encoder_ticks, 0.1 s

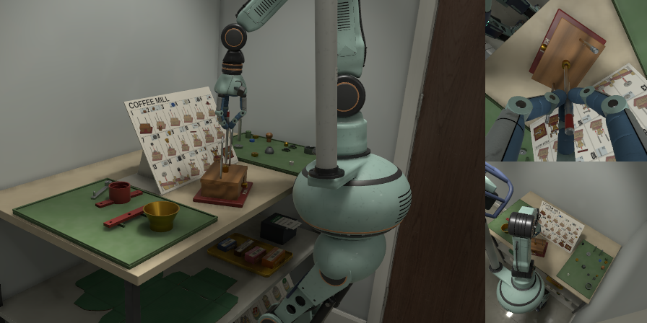R joints -30 -4 136 -5 41 10, 257 153 223, 2 1 -100, 91 41 2, 3, tips 0 -8 146, 10 5 146, -7 4 146. Torso joints 287. Base. Camera -533 1267 563, 52 -79 -32, -82 -56 6
1703,2007,3591,1989,2513,2159,3,0,-8,146,10,5,146,-7,4,146,287,0,0,2048

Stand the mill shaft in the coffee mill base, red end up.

1700,2013,3598,1978,2494,2172,0,0,0,142,-2,-2,139,4,-1,140,287,0,0,2048
